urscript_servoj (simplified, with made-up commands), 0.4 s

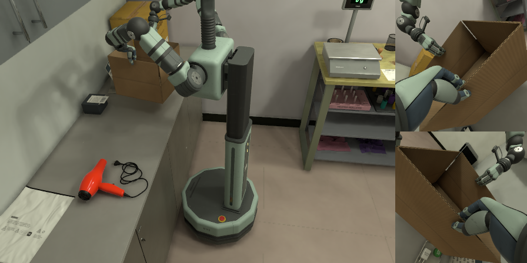R joints 147 30 0 84 -29 -68 -79, 498 -265 1155, 0 0 -100, -1 100 0, 0, tips 12 31 105, 18 43 106, 4 43 104, -11 42 102. L joints 143 4 20 88 -30 -45 -52, 491 -5 1156, -1 0 -100, 0 100 1, 0, tips 14 -32 104, 19 -43 105, 4 -44 105, -10 -44 102. Torso joints 793. Base. Camera -395 1234 1895, 30 -70 -64, -93 -36 -4
right: servoj([2.5728, 0.5205, -0.0021, 1.4595, -0.5135, -1.1789, -1.3767])
right: rq_move(255)
right: set_thumb([0.012, 0.031, 0.105])
right: set_index([0.018, 0.043, 0.106])
right: set_middle([0.004, 0.043, 0.104])
right: set_ring([-0.011, 0.042, 0.102])
left: servoj([2.5002, 0.0653, 0.3533, 1.5301, -0.5272, -0.7836, -0.9140])
left: rq_move(255)
left: set_thumb([0.014, -0.032, 0.104])
left: set_index([0.019, -0.043, 0.105])
left: set_middle([0.004, -0.044, 0.105])
left: set_ring([-0.010, -0.044, 0.102])
set_torso([0.793])
set_base([0.000, 0.000, 0.0000])

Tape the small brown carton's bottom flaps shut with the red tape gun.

right: servoj([2.5530, 0.4234, 0.0137, 1.6155, -0.5024, -0.9790, -1.3763])
right: set_thumb([0.014, 0.045, 0.100])
right: set_index([0.017, 0.038, 0.104])
right: set_middle([0.004, 0.041, 0.103])
right: set_ring([-0.010, 0.038, 0.100])
left: servoj([2.5122, 0.1321, 0.2178, 1.6630, -0.5583, -0.7286, -1.0608])
left: set_thumb([0.015, -0.046, 0.099])
left: set_index([0.017, -0.034, 0.101])
left: set_middle([0.004, -0.043, 0.104])
left: set_ring([-0.010, -0.041, 0.101])
set_base([0.000, 0.000, -0.0004])
